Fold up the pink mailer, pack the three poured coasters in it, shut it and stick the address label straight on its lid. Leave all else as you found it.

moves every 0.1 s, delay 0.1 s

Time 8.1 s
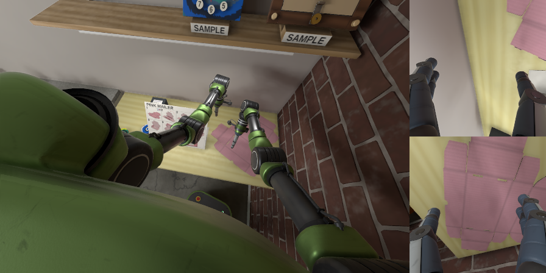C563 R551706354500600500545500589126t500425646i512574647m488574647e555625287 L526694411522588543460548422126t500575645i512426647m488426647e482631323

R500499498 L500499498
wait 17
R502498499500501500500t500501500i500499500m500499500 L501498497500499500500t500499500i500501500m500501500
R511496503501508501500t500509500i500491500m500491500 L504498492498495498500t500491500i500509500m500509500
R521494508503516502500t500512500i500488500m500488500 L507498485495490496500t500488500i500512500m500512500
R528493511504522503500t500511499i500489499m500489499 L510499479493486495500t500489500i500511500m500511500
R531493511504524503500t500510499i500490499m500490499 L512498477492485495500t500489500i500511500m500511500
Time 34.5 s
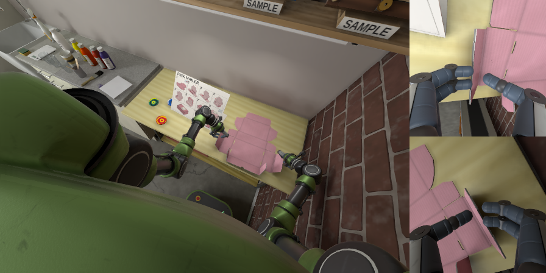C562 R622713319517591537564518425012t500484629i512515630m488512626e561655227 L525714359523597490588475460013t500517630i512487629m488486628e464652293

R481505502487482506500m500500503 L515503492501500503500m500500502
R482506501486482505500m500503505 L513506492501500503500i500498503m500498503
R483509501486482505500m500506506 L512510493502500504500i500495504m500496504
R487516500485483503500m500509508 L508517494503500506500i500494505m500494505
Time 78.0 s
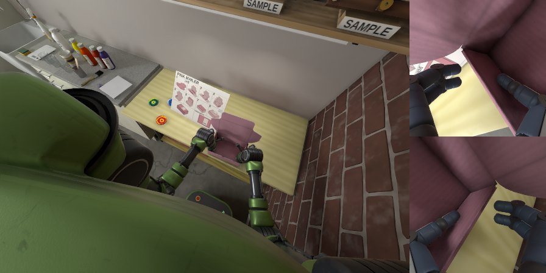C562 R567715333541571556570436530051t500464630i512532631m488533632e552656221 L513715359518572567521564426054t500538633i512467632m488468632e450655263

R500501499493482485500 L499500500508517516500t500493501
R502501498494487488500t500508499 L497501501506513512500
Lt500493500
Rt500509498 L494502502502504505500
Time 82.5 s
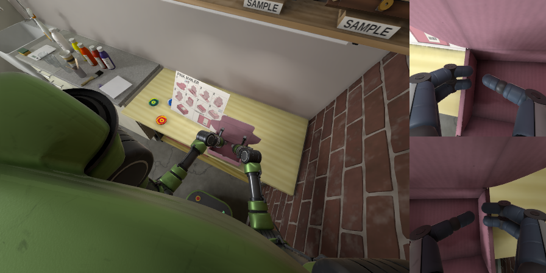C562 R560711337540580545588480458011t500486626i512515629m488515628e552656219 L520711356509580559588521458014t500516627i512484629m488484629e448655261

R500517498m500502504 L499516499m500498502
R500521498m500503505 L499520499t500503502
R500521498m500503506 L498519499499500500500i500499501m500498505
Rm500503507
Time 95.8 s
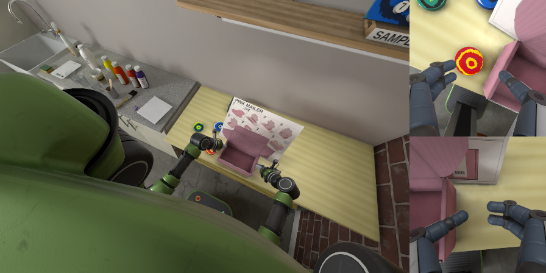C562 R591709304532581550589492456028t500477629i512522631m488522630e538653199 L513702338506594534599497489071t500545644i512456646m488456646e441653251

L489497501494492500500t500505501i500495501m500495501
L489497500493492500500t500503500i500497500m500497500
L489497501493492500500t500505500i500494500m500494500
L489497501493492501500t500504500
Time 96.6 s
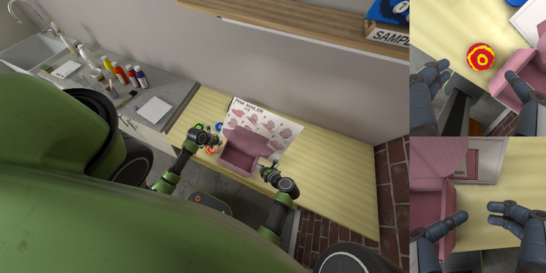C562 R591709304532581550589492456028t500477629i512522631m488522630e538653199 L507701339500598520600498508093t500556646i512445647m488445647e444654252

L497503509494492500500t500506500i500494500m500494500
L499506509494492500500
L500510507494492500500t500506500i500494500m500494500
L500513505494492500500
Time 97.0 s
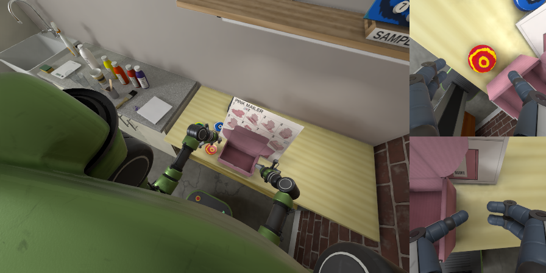C562 R591709304532581550589492456028t500477629i512522631m488522630e538653199 L506702341499599513598499517106t500562646i512439647m488439647e447655255

L500510503
L500506501498497500500
L500501500499499500500
hold
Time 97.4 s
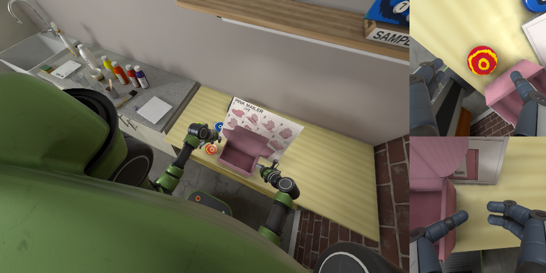C562 R591709304532581550589492456028t500477629i512522631m488522630e538653199 L506705342498600509597500523113t500566646i512436647m488436647e448655258

hold
hold
L503517499499496500500t500499500
L507533499497492499500t500494501i500504501m500504501
L509545499496490499500t500495500i500504500m500504500
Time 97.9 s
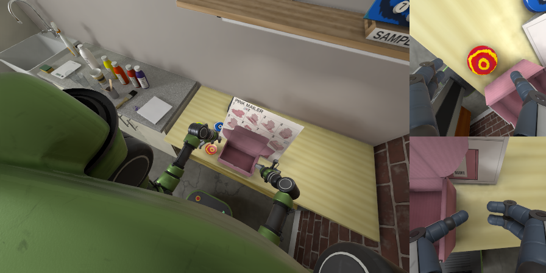C562 R591709304532581550589492456028t500477629i512522631m488522630e538653199 L506705343498600508597500523113t500566646i512436647m488436647e448655258

L509545500496491499500
L506539500498494499500t500497499i500503499m500503499
L503531499t500497499i500503499m500503499
L500520499500498499500t500499500i500499500m500499500
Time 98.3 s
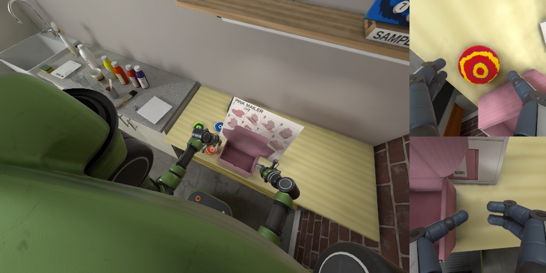C562 R591709304532581550589492456028t500477629i512522631m488522630e538653199 L509721343498600503594501534103t500560646i512440647m488440647e450655261

Lt500494501i500504501m500504501
Lt500499500i500502500m500502500
Lt500496500i500503500m500504500
Lt500496500i500503500m500505500
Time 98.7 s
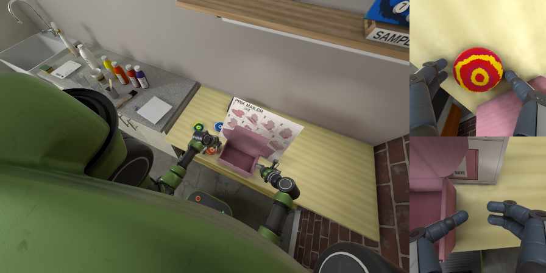C562 R591709304532581550589492456028t500477629i512522631m488522630e538653199 L509726343499600503593500535097t500556646i512443647m488441647e450655262

Li500504500m500506500
Lt500495500
Li500504500m500506501
Lt500496500i500505500m500506501
Lt500495500
Lt500495500i500505500m500506500
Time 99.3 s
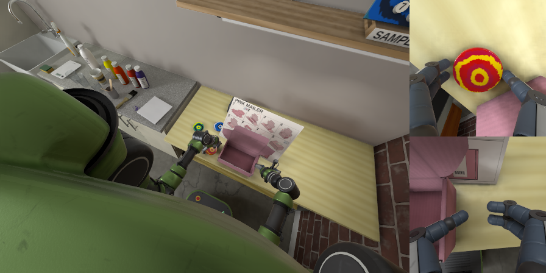C562 R591709304532581550589492456028t500477629i512522631m488522630e538653199 L509726343499600503593500535088t500551646i512447647m488445646e450655262

L500501499t500495499i500505500
Lt500496498i500500499m500506500
Lt500501500i500499500m500506500
Lm500507501
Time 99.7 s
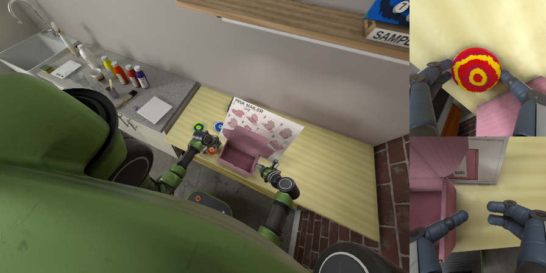C562 R591709304532581550589492456028t500477629i512522631m488522630e538653199 L509726343499600503593500535081t500546645i512450647m488447646e450655262

Li500501500
Lm500507501
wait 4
Lt500499500i500501500m500501500
Lt500493500i500506500m500506500
Lt500487499i500511500m500511500
Lt500483498i500514500m500515500
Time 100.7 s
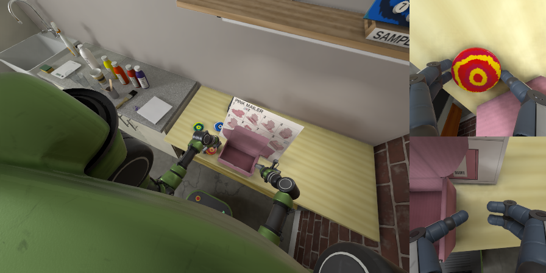C562 R591709304532581550589492456028t500477629i512522631m488522630e538653199 L509726343499600503594500535079t500546645i512451646m488450646e450655262

hold
Lt500484499i500516500m500516500
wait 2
L500490499
L500477499
L500459499501500500500
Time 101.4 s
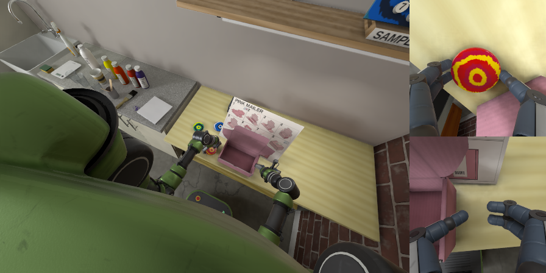C562 R591709304532581550589492456028t500477629i512522631m488522630e539653199 L509725342499600503593500535076t500545645i512452646m488452646e450655262

L499446499501501500500
L497440497501502501500
L496442494501504500500
L503460489501511501500
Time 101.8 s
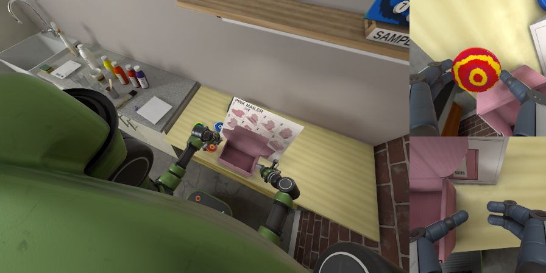C562 R591709304532581550589492456028t500477629i512522631m488522630e538653199 L509710342499600504594500535076t500545645i512452647m488452646e449655260

L513480484501517500500
L524495482501522500500
L531501481500524500500
L534503481500525500500
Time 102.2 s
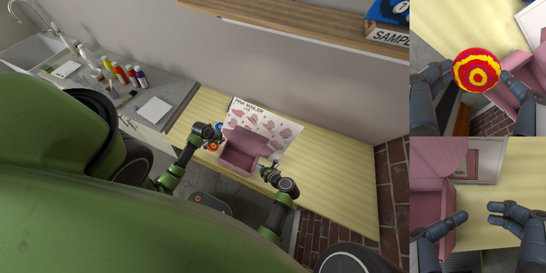C562 R591709304532581550589492456028t500477629i512522631m488522630e539653199 L511700339499600505597500523076t500545645i512452647m488452646e449655260

L535503481500525500500
L536502481500524499500
L536502481500524499500
L536502480500524499500
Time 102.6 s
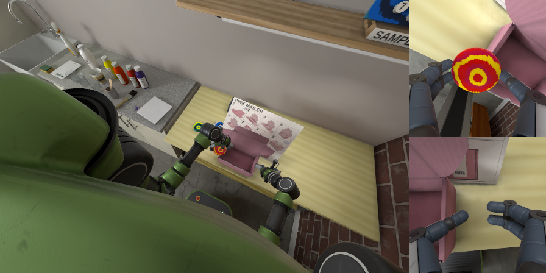C562 R591709304532581550589492456028t500477629i512522631m488522630e538653199 L522701333500600506600500495076t500545645i512452647m488452646e451656265

L536502481501524500500
L536502481500524500500
L534501482500523500500
L525500487500517499500
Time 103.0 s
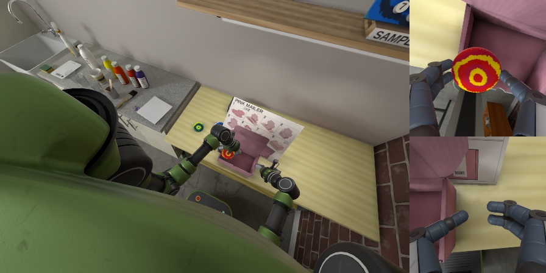C562 R591709304532581550589492456028t500477629i512522631m488522630e538653199 L536703326502600506593501464076t500545645i512452647m488452646e456656270

L513500492
hold
hold
hold
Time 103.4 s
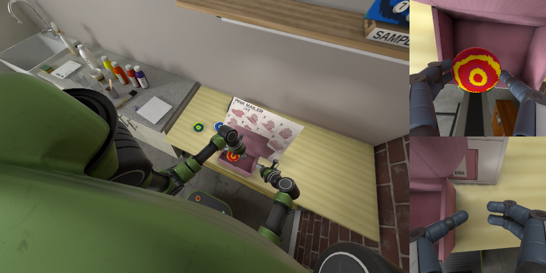C562 R590709304532581550589492456028t500477629i512522631m488522630e538653199 L542703323503600506587500451076t500545645i512452647m488452646e459655273

hold
L511505497
L522512494500501500500
L527522494
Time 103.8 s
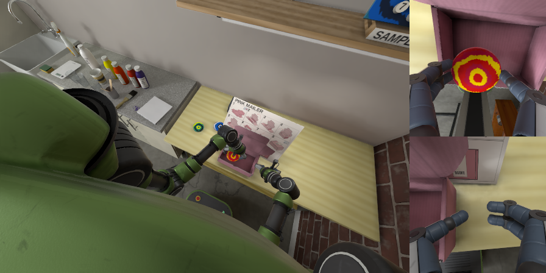C562 R591709304532581550589492456028t500477629i512522631m488522630e538653199 L543703323503600506587500451076t500545645i512452647m488452646e460655273

L523531496
L515540499
L508545501
L502541501
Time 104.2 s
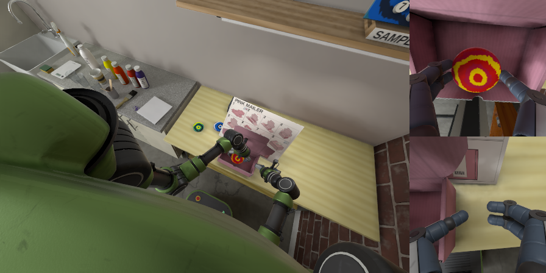C562 R590709304532581550589492456028t500477629i512522631m488522630e538653199 L551712321503600506587500450076t500545645i512452647m488452646e464655276

L500532501t500487499i500511500m500510500
L499518500t500496500i500504500m500503500
L499508500t500501500i500499500m500499500
Lt500502500i500498500m500498500
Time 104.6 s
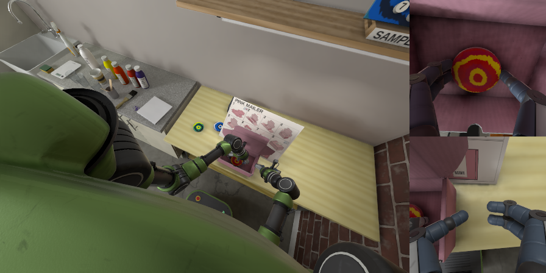C562 R591709304532581550589492456028t500477629i512522631m488522630e538653199 L552724322503600506587500450077t500545645i512452647m488451646e466654277

L499501499t500503500i500497500m500497500
Lt500504500i500496500m500496500
Lt500509500i500493500m500492500
Lt500507500i500497500m500492501
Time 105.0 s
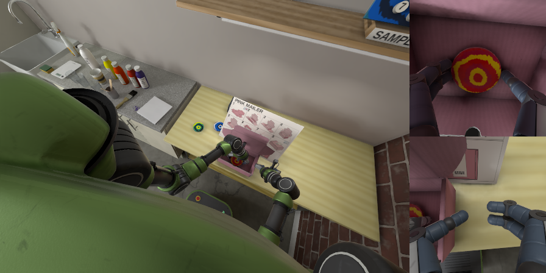C562 R590709304532581550589492456028t500477629i512522631m488522630e538653199 L552725322503600506587500450083t500549645i512449647m488449646e466654277

Lm500492501
hold
hold
hold
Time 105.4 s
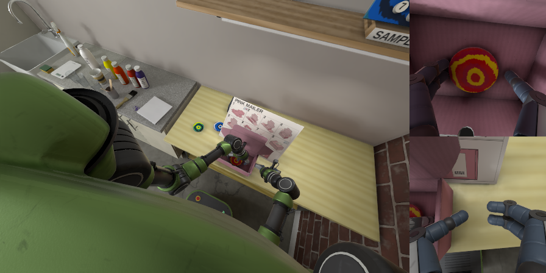C562 R590709304532581550589492456028t500477629i512522631m488522630e538653199 L552725322503600506587500450095t500556645i512445647m488442647e466654277

Lm500499500
hold
L498498499m500501500
L498488499m500502500
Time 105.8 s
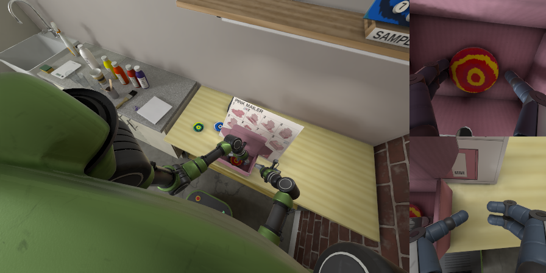C562 R591709304532581550589492456028t500477629i512522631m488522630e538653199 L552725322503600506587500450096t500556645i512445647m488440647e466654277

L497476499
L496464498m500504500
L493458496501500499500
L491455495
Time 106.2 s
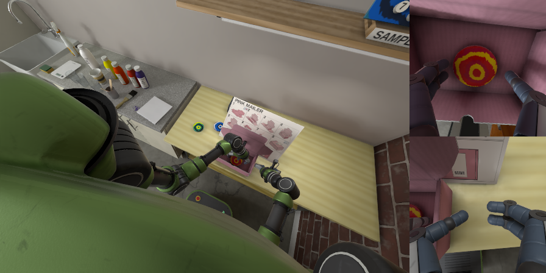C562 R590709304532581550589492456028t500477629i512522631m488522630e538653199 L551719322503600506587500450095t500556645i512445647m488443647e465655276

L484459497
L469471508501499500500
L453485519501498500500t500502500i500498500m500499500
L442494527
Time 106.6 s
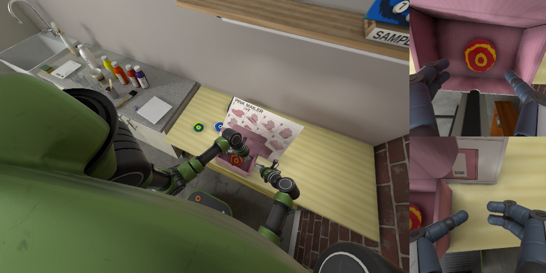C562 R590709304532581550589492456028t500477629i512522631m488522630e538653199 L548706321504600507587500450094t500556645i512445647m488445647e461655273

L438497529500497500500
L437498530
L437498530501497500500t500502500i500498500m500498500
L438498530
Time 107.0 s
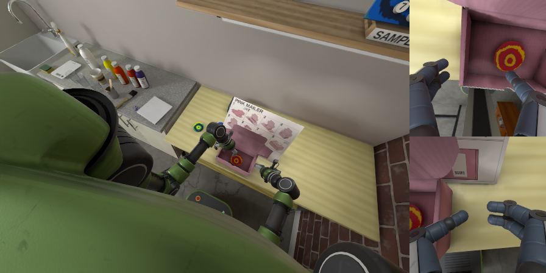C562 R591709304532581550589492456028t500477629i512522631m488522630e538653199 L527704331505600507588499453096t500557645i512444647m488444647e454656269

L438498530501497501500m500498500
L440499533501498501500
L444501537501498501500
L453503544
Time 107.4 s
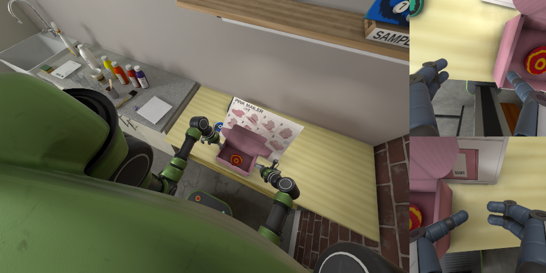C562 R591709304532581550589492456028t500477629i512522631m488522630e538653199 L507703342505600508589499455100t500559645i512442647m488442647e453656267

L466506551501499500500t500502500i500498500m500498500
L483509556501500500500
L499511558502502500500
L513512557502503500500
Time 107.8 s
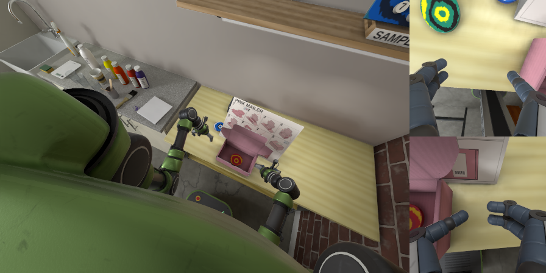C562 R591709304532581550589492456028t500477629i512522631m488522630e539653199 L495705355505599509590499456102t500560645i512441647m488441647e456655276

L522512555502503500500
L527513553502503500500
L529513552502503500500
L530513551502503499500
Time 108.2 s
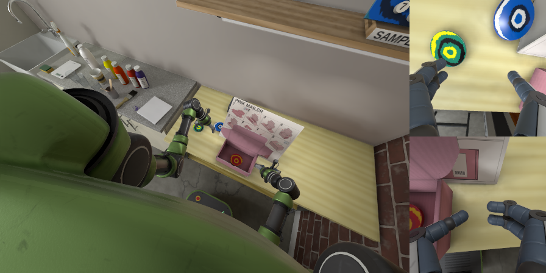C562 R591709304532581550589492456028t500477629i512522631m488522630e538653198 L500710376506599510588500453103t500561645i512441647m488441647e460651295

L527511546502503499500
L518507531
hold
L502500503
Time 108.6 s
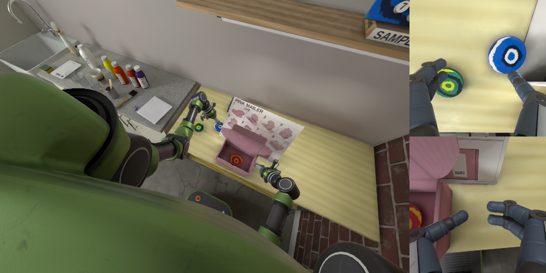C563 R590709304532581550589492456028t500477629i512522631m488522630e538653198 L509714391507599511587500450103t500561645i512441647m488441647e466643312

hold
hold
L504499495
L509500492500501500500
